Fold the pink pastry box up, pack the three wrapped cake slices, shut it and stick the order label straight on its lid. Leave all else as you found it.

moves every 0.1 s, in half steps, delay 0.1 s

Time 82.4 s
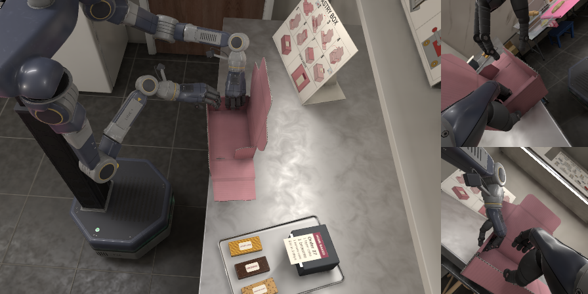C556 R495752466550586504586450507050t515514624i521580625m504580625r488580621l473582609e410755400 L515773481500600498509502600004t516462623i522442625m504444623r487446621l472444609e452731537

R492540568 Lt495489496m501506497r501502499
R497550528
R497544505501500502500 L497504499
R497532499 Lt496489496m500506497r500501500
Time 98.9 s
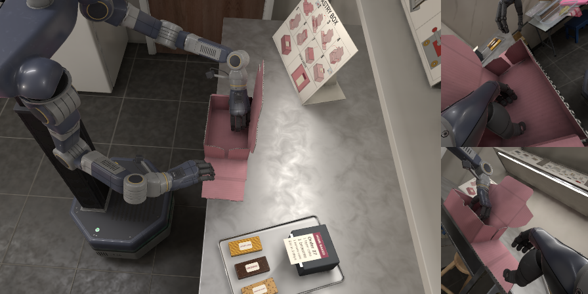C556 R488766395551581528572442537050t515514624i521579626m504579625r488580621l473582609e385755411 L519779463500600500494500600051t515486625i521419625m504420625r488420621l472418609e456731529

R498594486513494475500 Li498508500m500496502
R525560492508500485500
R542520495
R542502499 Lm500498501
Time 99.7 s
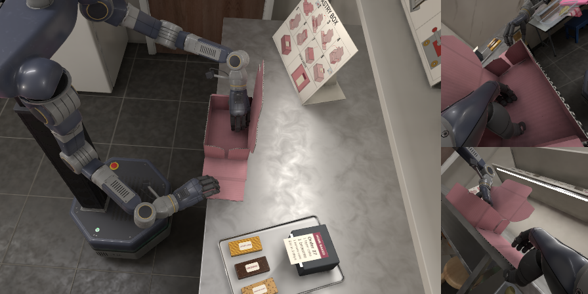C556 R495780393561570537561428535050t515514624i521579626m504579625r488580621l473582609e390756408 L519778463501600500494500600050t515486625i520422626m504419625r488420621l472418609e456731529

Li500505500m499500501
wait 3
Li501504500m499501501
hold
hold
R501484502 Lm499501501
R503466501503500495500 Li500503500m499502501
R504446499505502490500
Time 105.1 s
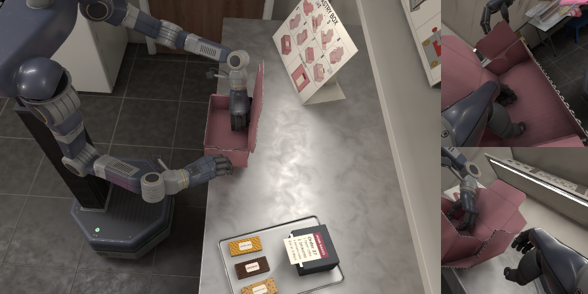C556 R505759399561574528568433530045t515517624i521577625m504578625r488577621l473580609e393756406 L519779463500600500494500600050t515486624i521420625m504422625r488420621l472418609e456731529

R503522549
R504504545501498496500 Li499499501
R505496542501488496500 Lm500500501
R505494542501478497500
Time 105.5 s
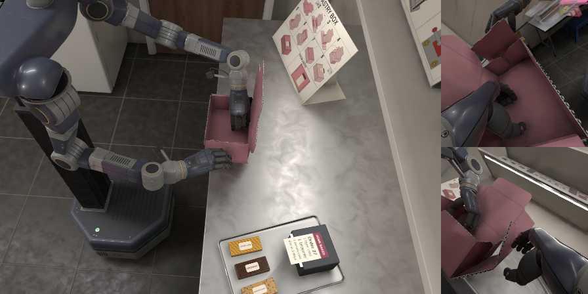C556 R506763409567570526566428524046t515516625i521577626m504577625r488577621l473580609e383754410 L519779463501600500494500600050t515486624i521420625m504421625r488420621l472418609e456731529

R507490542503468497500i500500499 Li499500500
R510492539503462497500
R512492536501458497500
R512494536498454501500
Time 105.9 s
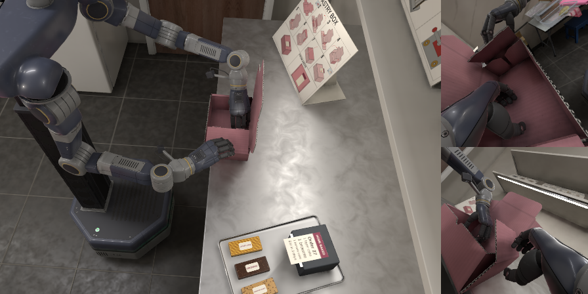C556 R507761419560568543556426538046t515516625i521577625m504577625r488577621l473580609e390756406 L519779463500600500494500600050t515486624i521420625m504421625r488420621l472418609e456731529

R513498534497452505500 Lm501499501
R513502527492454509500 Li500500501
R512508517483456512500i500500501
R512512511475460514500t500501500
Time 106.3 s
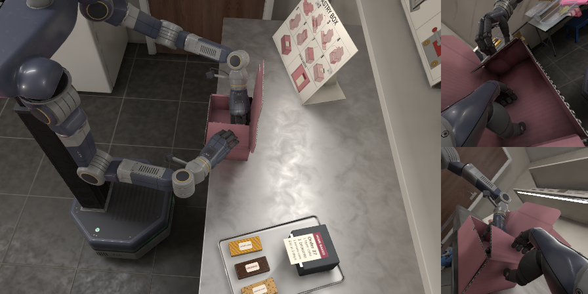C556 R509761426539572557542431559046t515516625i521577625m504577625r488577621l473580609e406755398 L519779463501600500494500600050t515486624i521420625m504422625r488420621l472418609e456731529

R512514511469466516500 Lm500498501
R510514511466470517500 Li499501500
R508516512463472514500
R508516512462474512500
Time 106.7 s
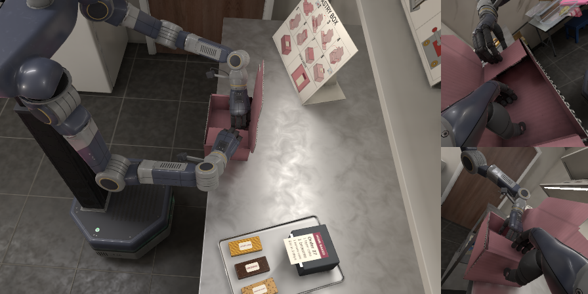C556 R511765427513590542529456585046t515516625i521577626m504578625r488577621l473580609e426749388 L519779464500600500494500600050t515486624i521420625m504421625r488420621l472418609e456731529

R510514511460474513500e562464476
R507520510461474510500
R506532506462474506500m500499501 Lm500498501
R502530508472480503500
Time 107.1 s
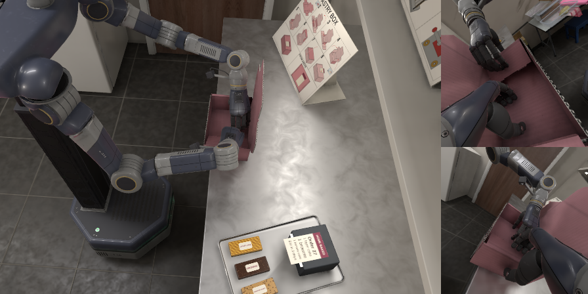C556 R512769428501598519515481597046t515516625i521577626m504578625r488577621l473580609e436743385 L519779464500600500494500600050t515486624i521420625m504421625r488420621l472418609e456731529

R501516504486492502500m500498500 Lm500497501
Li499502501
hold
hold
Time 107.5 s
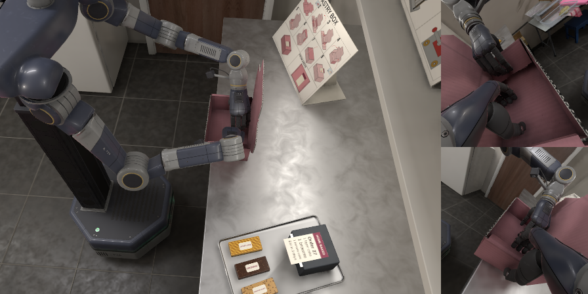C556 R512772429499600509509491599046t515516625i521577626m504577625r488577621l473580609e441740385 L519778464500600500494500600051t515486624i521420626m504421625r488420621l472418609e456731530

R499502498t500505500r500495500l500495500 Li499503500
R499502496 Lm499498501
R501504496498500501500t500505500r500495500l500495500
R501504496t501507499i500494499m500497499r500499500l500497500
R499504496497500499500t500505499 Lm500497501
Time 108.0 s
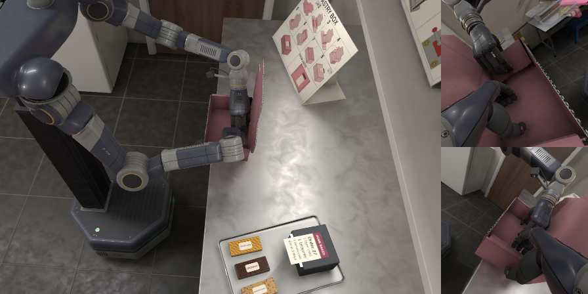C556 R512773428499600508509492599043t515520625i521578626m504577625r488574622l473575609e441740385 L519779464500600500494500600051t515486624i521420625m504421625r488420621l472418609e456731529

R499504496497500499500t500506499i500493499m500495499r500498500l500497500 Li500503500
R501502496498500501500t500505499
R501502496498500501500t501506499i500494499m500496500
R501504496498500501500t501507499i500493499m500496500r500498500l500498500 Li500504500
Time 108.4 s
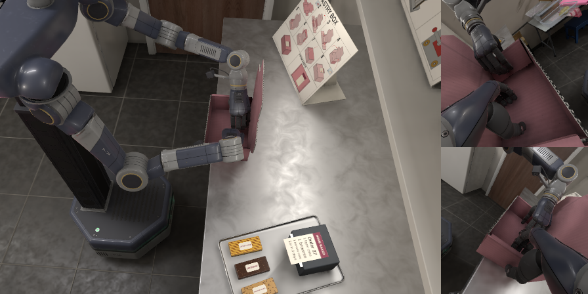C556 R512773427499600507509493599034t515524624i521574625m504574625r488573622l473572609e440740385 L519779464500600500494500600051t515486624i521420625m504421625r488420621l472418609e456731529

R499504496498500501500t501507499i500493499m500496500
R499502496498500501500t500507499i500492499m500495499r500498499l500498500
R499502496498500501500t500508499i500492499m500495499r500498499l500498500
R501502496498500501500t501509498i500492499m500494499l500498500 Lm499496501
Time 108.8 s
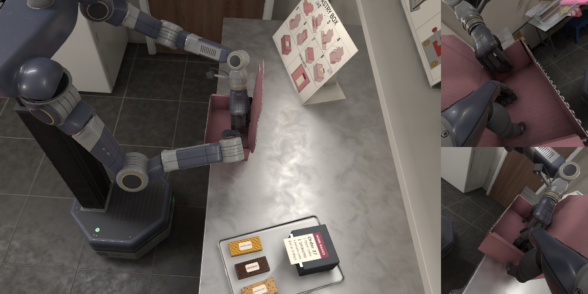C556 R512774426499600505509495600026t515529623i521569625m504570625r488571621l472570609e440740385 L519779463500600500494500600051t515486624i521420625m504421625r488420621l472418609e456731529

R501502496498500501500t501510498i500492499m500495499l500497500
R499504498497500499500t501510497i499491498m500494499l500497500 Lt500499500
R499504496t501511497i499489497r500499500l500497500 Li500505500
R500506494498500501500t501512496i499488497m501493498
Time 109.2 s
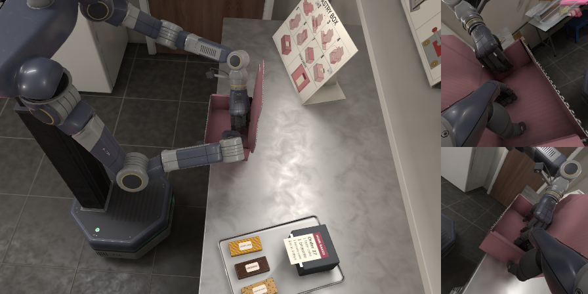C556 R512774425499600504508496600021t515532623i521568625m504568625r488570621l472567609e440740385 L519779464500600500494500600051t515486624i521420625m504421625r488420621l472418609e456731529

R500506494496500501500t502513496i500488497m501493498l500498500
Rt502514496i500487497m501492498r500499500
Rt502514496
Rt502515495i499486496r500499500 Li500506501
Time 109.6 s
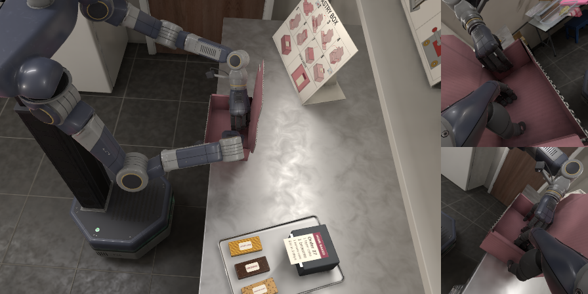C556 R512774425499600503508497600019t515533623i521567625m504568625r488568621l472564609e441740385 L519779464500600500494500600051t515486624i521420625m504421625r488420621l472418609e456731529

Rt502517494m500492497r500499500
Ri499485495m500491497r500498500
Rt502518493i499484495 Li500506500m500497501
Rt502520493m500490497r500498500
Li500507500m500498501
Rt503522492i500483495r500497500
Li500507499m500498501
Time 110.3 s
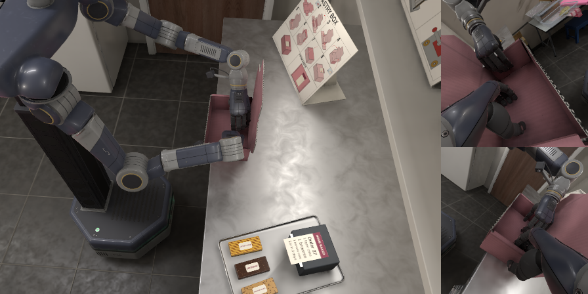C556 R512774425499600503508497600019t515533623i520567625m504567625r488567621l472564609e441740385 L519778464500600500494500600051t515485624i521420626m504420625r488420621l472418609e456731529

Rt503523490i500481494m501489496r500496499
Rt503524490 Lm500498501
Rt503525489i499480493r500496499 Lm500498501
Lt500501500i499507500
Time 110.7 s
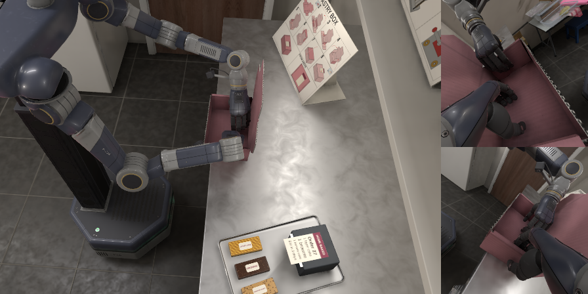C556 R512774425499600503508497600018t515534623i522567625m504567625r488567621l472564609e441740384 L519779463500600500494500600050t515485624i521420625m504420625r488420621l472418609e456731529

Rt503527488i499479493m500488496r500496499
Lm500499501
Rt503528487i499478492m500488495r500495499
Rt503529486i498479492
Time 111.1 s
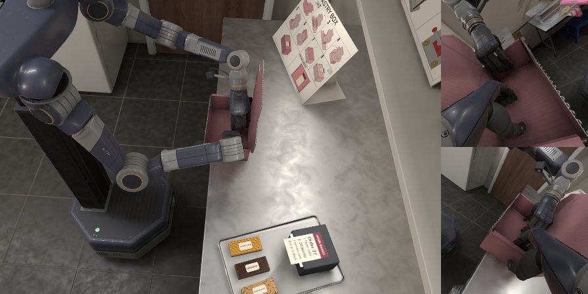C556 R512774425500600503508497600017t515534623i522566625m504566625r488566621l472564609e441740384 L519779463501600500494500600051t515486624i521421625m504420625r488420621l472418609e456731529

Rt504531486i498478492m500488496r500496499l500498500
Lm501498501
Rt504527487m500493498r500498500l500497500
Rt503525488i499482493m501492498r500498500l500497500 Li499504500
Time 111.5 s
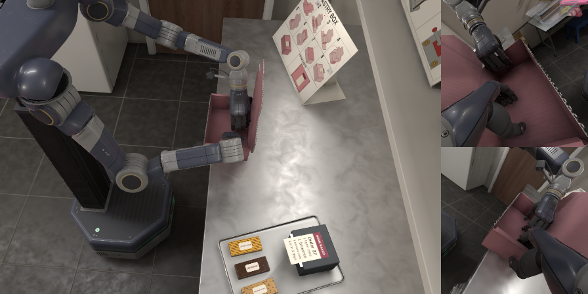C556 R512774424499600502509498600003t516541621i521559624m504560623r488561620l472563609e440740384 L519779463500600500494500600049t515486624i521423625m504421625r488420621l472418609e456731529

Ri499481492l500497500 Li499503500
R501502502503500501500t503526487m501491497r500497500
R501502502508500499500t503527486i499481492m500491496l500498500
R500502500515500500500 Li500502500
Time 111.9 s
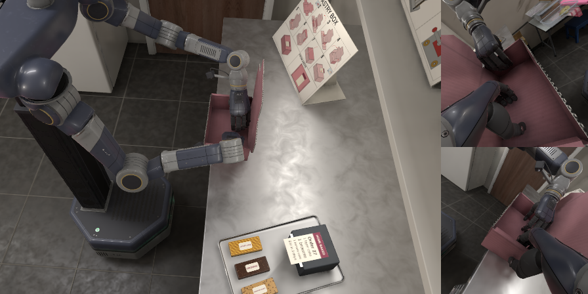C556 R512774424499600505508495600003t516540622i523558624m504559623r487560621l472560609e440740384 L519779463500600500494500600050t515486624i521422625m504421625r488420621l472418609e456731529

R499500498518500498500t503528486i497481492m500491496r501497499l501497499
R497500499518500498500
R499498498518500498500 Lt500499500i499502500
R500498500516502499500
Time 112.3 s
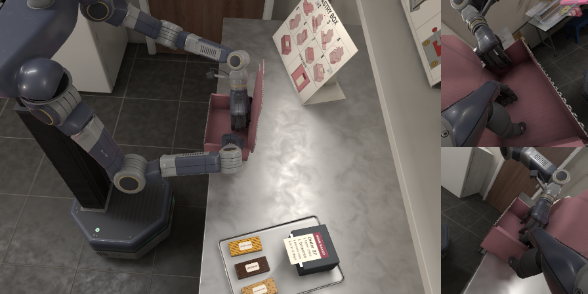C556 R511774424500598518508482598003t515540622i519558624m504559624r488560621l472560609e438741384 L519779463501600500494500600050t515486624i521422625m504420625r488420621l472418609e456731529

R502498499510502499500 Li499501501
Lm500498502
Rt504527487m501490495r500496499l502496499
hold
Li499500500m500498501
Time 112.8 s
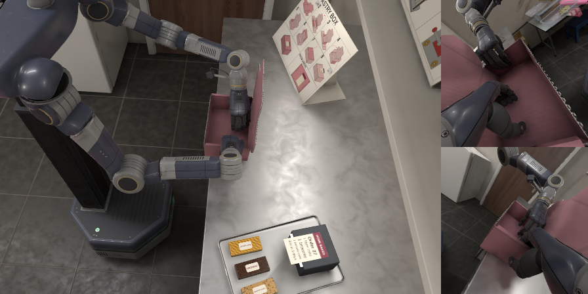C556 R511774424500598522508478597003t515540622i519558624m504559624r488560621l472561609e438741384 L519778463501600500494500600050t515486624i521422626m504420626r488420621l472418609e456731530

hold
R501498502t503524489i501483493r500496498 L496510508
Rt502519492i501486494m500491495 L497466505
Rt501516494i500487495m500492496l502497499 L497414503m500500501
Rt499513495i499488495m500493496r500499499 L496378499502496499500i501499500m500502500e527460519
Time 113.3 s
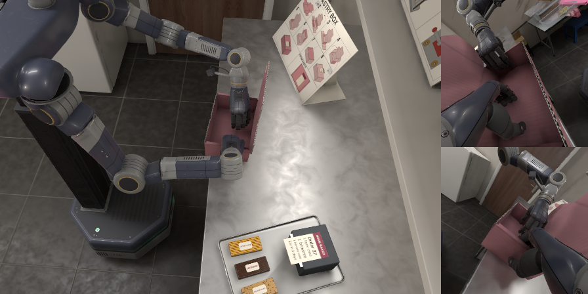C556 R512774424500597522508478597003t517540622i522559625m504558624r488558620l473558609e438741384 L519773464500600502494498600051t515486624i520422626m504418626r488420621l472418609e456731530

Rt499511496l499500500 L487384494499488496500m500502499e517468520
Rm500494497l499501500 L475428481493472490500
Rt499510497i499489496r500501500 L466472471485456486500m500501499
R498500501 L460494467482448485500
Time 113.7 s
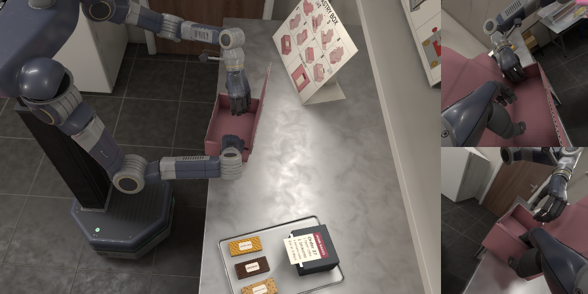C556 R512774424501597522509478597004t517540622i521559625m504558624r488558620l473559609e438742384 L516754461505600499479502598050t515486624i521421626m504420626r488420621l472418609e457727535

Ri499490496 L459498465482446483500
Rt499509497r500501501 L459498463481446481500
L458498461481446481500
Ri500491497 L461498462482448483500
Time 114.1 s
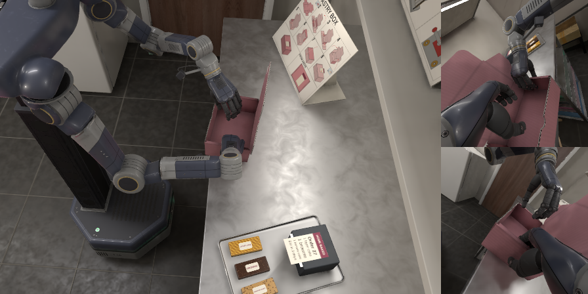C556 R512774424501597522509478597004t516540623i521559625m504558624r488559620l473559609e438742384 L508753453521597490443520579050t515486624i521421626m504421625r488420621l472418609e441742533

Rr500499500 L461500462484448482500
L461500462484446482500
L461500462484446482500
L459502463484446482500
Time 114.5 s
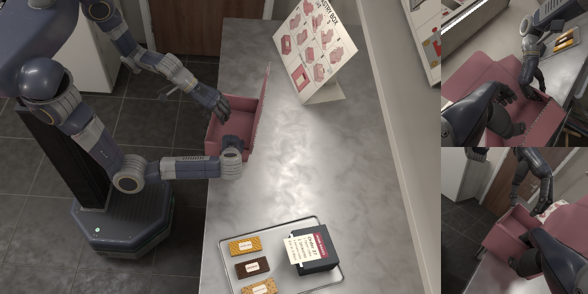C556 R512774424501597522509478597004t516540623i521560625m504558624r488559621l473559609e438741384 L500752445537592489420538547050t515486624i521421626m504421625r488420621l472418609e422753520

L461504458484448482500
R499500503492500501500 L467508437487458485500
R499500504485500500500 L474516420490470489500
R499500504484500501500 L486536431496484493500e568480455
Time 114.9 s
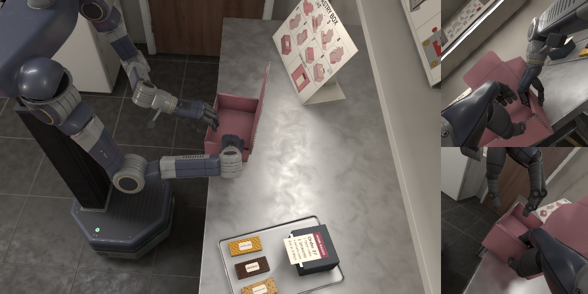C556 R512774424500598518509482598004t516540623i521560625m504558624r488559621l473559609e438741384 L493754432551586494415551513050t515485624i521421626m504421625r488420621l472418609e423754512

R497500505482500502500t498510497i499490497m501492496 L494552456499494496500e530490476
R498502507482500502500 L496546482
R497504505484500501500 L495532497
R497506503490500501500 L496528501
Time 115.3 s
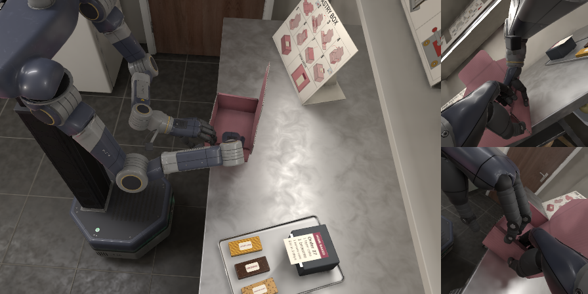C556 R512774424499600505509495599004t516539623i521559625m505557623r488559621l473559609e440740384 L492763424553584496416553508050t515486624i521421626m504421625r488420621l472418609e432751505

R498508501 L498528501
R498510501 L501536502
R498512501 L503542501
L505540503m501506502
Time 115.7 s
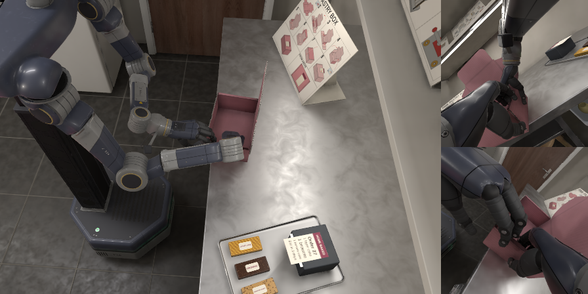C556 R512774425499600502509498600004t515539623i521558625m505557623r488559621l473559609e441740385 L491765424556582495418557508053t515485624i521421626m503415623r488420621l472418609e430752506

Lm501509503
Lm501511504
Lm501513504
Lm502514504
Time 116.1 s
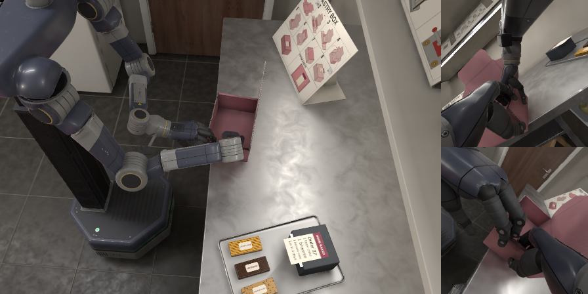C556 R512774425500600502509498600004t515538623i521558625m505557623r488559621l473559609e441740385 L490766424558581495419558508053t515485624i521421626m503414623r488420621l472418609e429752506

Rt500512496 Lm502515503
L509534501m502516503
R500506500 L509526501m501516502
R498504501501498502500 L509518501m501517501
L509510501m501516500
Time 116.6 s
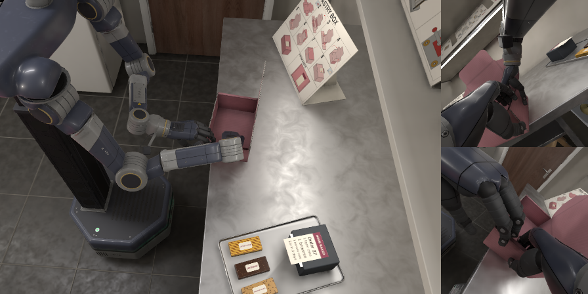C556 R512774424499600502509498600004t515538623i521558625m505557623r488559621l473559609e441740385 L490765424558581495419558508052t515485624i521421626m504417626r488420621l472418609e430752506

R501504502 L507506502m501515499
R511504501500498500500 L513508500499500511500
R521504500500496500500 L522512497499498509500m501510498
R533504498500494500500 L531514492501494508500m501508498
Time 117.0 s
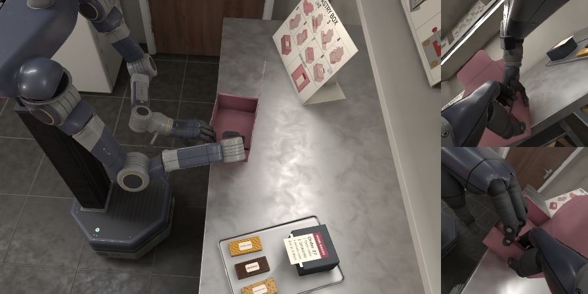C556 R513774425499600502508498600004t516538623i521558625m505557623r488559621l473559609e442739385 L493763424556583496417556507048t515485624i521421626m504425627r488420621l472418609e431751505

R541504497500492500500 L539514492500492506500m501506498
R547504495502492499500 L543514490500492506500m500505499
R549506497502492499500 L544514492500494506500m500504499
R546506498499492498500 L542512493499494504500m500503499
